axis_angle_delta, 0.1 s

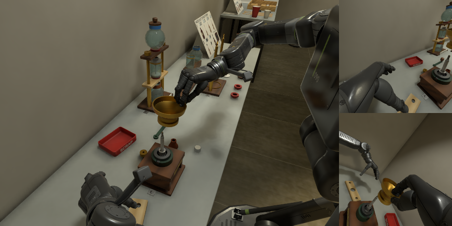R 414 -26 277, 41 42 -81, 57 57 59, 0, tips 15 40 124, 24 51 126, 7 54 125, -10 43 56, -22 42 51. L 518 253 162, -5 -56 -83, -92 34 -17, 96, tips 15 12 123, 21 -106 124, 4 -106 125, -13 -107 122, -28 -104 102. Base. Camera 311 547 650, 20 -79 -58, -96 -26 2

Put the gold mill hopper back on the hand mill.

right position: 0.4 1.5 0.0; rotation: -0.40 0.92 0.01 1.3; thumb: 1.1 4.2 -2.7; index: -0.8 -2.4 -1.3; middle: -0.3 -2.2 -1.5; ring: 0.0 -0.1 0.0; little: 0.0 0.0 0.0
left position: 0.0 0.0 0.0; rotation: 0.55 -0.84 -0.02 0.1
base: 0.0 0.0 0.0
